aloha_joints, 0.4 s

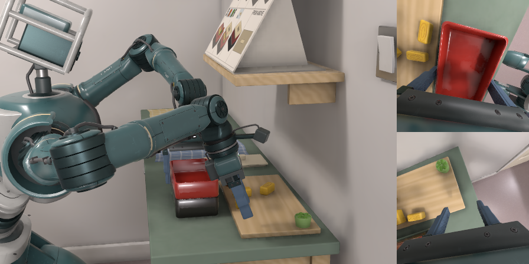R joints 134 71 -122 116 -89 82 53, 446 -341 876, 33 -6 -94, -18 -98 0, 64. L joints 126 -8 -110 82 -50 74 -14, 374 -118 868, 0 0 -100, -100 5 0, 110. Torso joints 197. Base. Camera 193 -1305 1281, 16 96 -24, 99 -17 -2
[2.196, -0.147, -1.912, 1.435, -0.868, 1.297, -0.249, 1.00, 2.339, 1.233, -2.122, 2.032, -1.554, 1.424, 0.932, 0.58, 0.197, 0.000, 0.000, 0.000]

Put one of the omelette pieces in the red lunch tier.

[2.200, -0.145, -1.909, 1.432, -0.865, 1.302, -0.250, 1.00, 2.340, 1.233, -2.122, 2.032, -1.554, 1.424, 0.932, 0.58, 0.198, 0.000, 0.000, 0.000]
